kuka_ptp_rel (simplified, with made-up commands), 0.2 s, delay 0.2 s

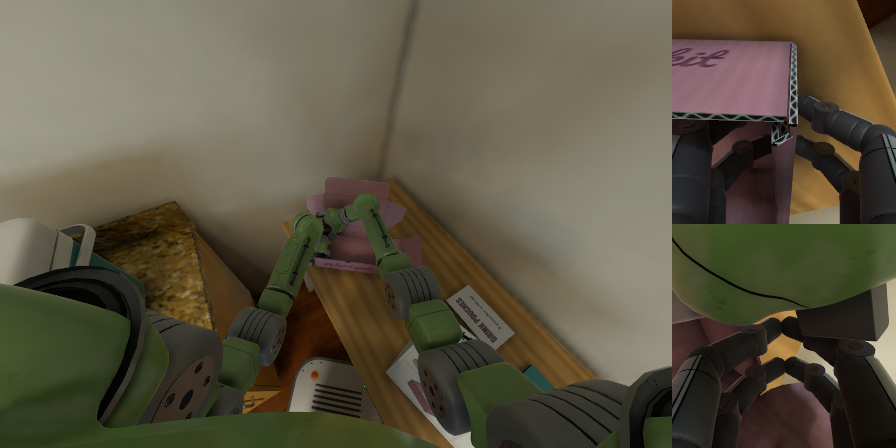R joints -21 23 34 27 65 -78 -51, 596 166 101, 9 70 -71, 9 70 71, 0, tips 18 -8 147, 18 5 148, -18 7 147, -18 -6 147. L joints -6 -16 56 53 29 -93 -56, 537 150 26, 24 -4 -97, 0 100 -4, 14, tips 19 14 144, 18 -16 144, -18 -13 144, -18 13 144. Torso joints 776. Base. Camera 106 13 814, 59 10 -81, 16 -99 0

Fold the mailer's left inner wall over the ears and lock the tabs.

R: PTP_REL {A1 0.56, A2 1.15, A3 -1.93, A4 -0.70, A5 0.32, A6 0.78, A7 -1.79}
R: GRIP(0.5)
R: SET_thumb({thumb_x 0.0, thumb_y 0.3, thumb_z -0.2})
R: SET_index({index_x 0.0, index_y -1.0, index_z 0.1})
R: SET_middle({middle_x 0.0, middle_y -2.2, middle_z 0.1})
R: SET_ring({ring_x 0.0, ring_y 1.1, ring_z -0.1})
L: PTP_REL {A1 0.00, A2 0.39, A3 -0.20, A4 -0.31, A5 -0.02, A6 0.05, A7 -0.02}
L: GRIP(11.6)
